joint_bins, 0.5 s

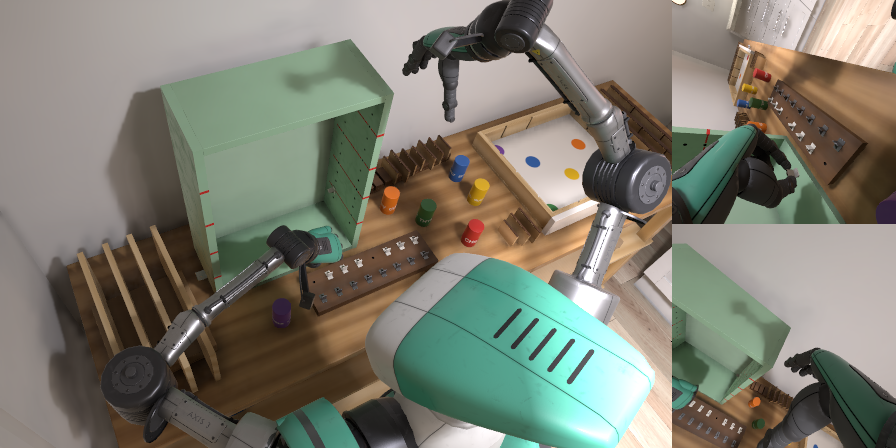R joints 157 37 -91 77 -77 103 -139, 467 -169 557, 0 0 -100, 100 0 0, 96, tips 15 -12 123, 21 106 124, 4 106 125, -13 107 122, -28 104 102. L joints 94 41 -85 113 80 -53 -33, 487 -8 113, 42 3 -91, 13 99 9, 2, tips 16 -33 124, 16 -57 126, 7 -44 69, -10 -41 61, -21 -40 55. Torso joints 192. Base. Camera -32 327 1126, 47 -34 -81, -46 -88 10

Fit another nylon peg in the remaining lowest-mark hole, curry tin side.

128 128 128 128 128 128 128 255 128 128 128 128 128 128 128 128 128 128 128 128 128 128 128 139 122 118 137 93 120 98 0 128 128 128 128 128 128 128 128 128 128 128 128 128 128 128 128 128 128 128
